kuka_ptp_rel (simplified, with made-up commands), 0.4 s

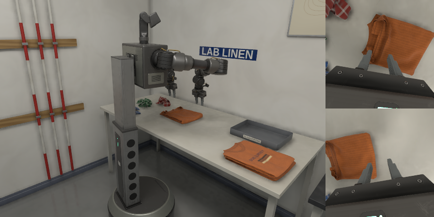R joints 83 16 -103 102 -65 -24 -21, 516 -65 186, 25 16 -95, 24 -96 -10, 43. L joints 91 31 -119 122 -70 -26 13, 449 245 186, 22 9 -97, 22 -97 -4, 45. Torso joints 889. Base. Camera -647 -1426 736, 48 81 -32, 86 -51 1

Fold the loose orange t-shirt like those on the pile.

R: PTP_REL {A1 -1.53, A2 -2.87, A3 -1.37, A4 -14.94, A5 4.63, A6 2.81, A7 -11.14}
R: GRIP(47.2)
L: PTP_REL {A1 -3.75, A2 -11.37, A3 -0.38, A4 -1.14, A5 -0.66, A6 -2.36, A7 10.41}
L: GRIP(48.0)
